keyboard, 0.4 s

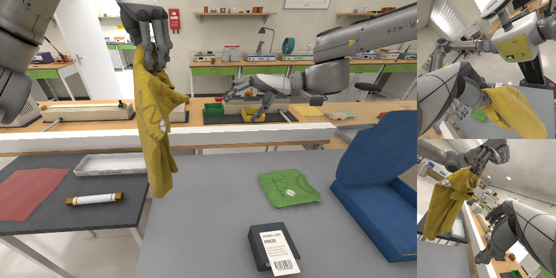R 103 223 476, -53 83 19, -77 -56 29, 89, tips 10 -1 134, 25 103 135, 7 103 135, -12 104 132. L -125 79 392, 8 99 -6, -74 10 66, 0, tips 17 -39 135, 25 -54 136, 6 -55 137, -11 -51 131. Base. Head -3 35. Camera 642, 0 58 81, 100 0 0

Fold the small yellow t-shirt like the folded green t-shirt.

R> a2 r2 w3 q3 L> s5 e5 j1
